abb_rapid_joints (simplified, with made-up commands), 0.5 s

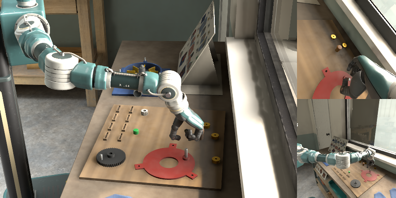R joints 103 78 -112 63 105 -62 -23, 501 -585 63, -25 -1 -97, 97 8 -25, 14, tips 17 26 106, 17 68 107, 6 44 75, -10 40 66, -21 39 59. Torso joints 605. Base. Camera 152 -1812 906, 17 86 -47, 98 -21 -3
MoveAbsJ [103.3,78.2,-112.3,63.3,105.5,-61.9,-23.1], v10, fine, tool0;
g_MoveTo 14.3;
Set_thumb [16.9,26.3,106.3];
Set_index [17.4,67.7,107.4];
Set_middle [6.1,43.6,74.6];
Set_ring [-9.7,40.1,66.3];
Set_little [-20.9,39.4,59.2];
Set_torso [604.7];
Set_base [0.0,0.0,0.0];

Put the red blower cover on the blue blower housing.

MoveAbsJ [99.8,74.7,-112.3,53.3,111.9,-62.0,-32.6], v80, fine, tool0;
g_MoveTo 14.5;
Set_thumb [17.0,25.7,106.2];
Set_middle [6.3,43.6,75.0];
Set_ring [-9.8,40.2,66.6];
Set_little [-20.6,39.4,59.2];
Set_torso [603.2];
Set_base [0.0,0.1,0.0];
